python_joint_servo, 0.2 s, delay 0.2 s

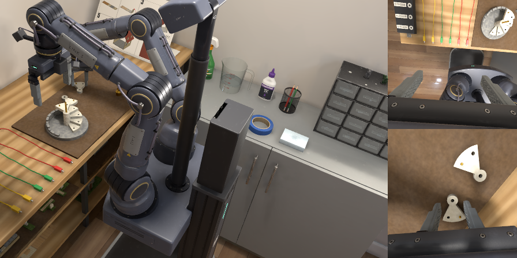R joints -20 40 -25 79 -4 63 -125, 546 -205 917, 0 1 -100, 80 60 0, 42. L joints -111 22 -114 75 0 113 -5, 303 218 1246, 0 0 -100, 0 -100 0, 110. Torso joints 463. Base. Camera -359 936 1983, 24 -71 -66, -89 -43 14
right.servo_j([-0.350, 0.707, -0.435, 1.383, -0.076, 1.102, -2.176])
right.gripper.move(0.042)
left.servo_j([-1.936, 0.392, -1.994, 1.311, 0.007, 1.968, -0.081])
left.gripper.move(0.110)
torso.move(0.463)
base.move(0.000, 0.000, 0.000)

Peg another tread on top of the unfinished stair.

right.servo_j([-0.351, 0.735, -0.450, 1.401, -0.056, 1.060, -2.196])
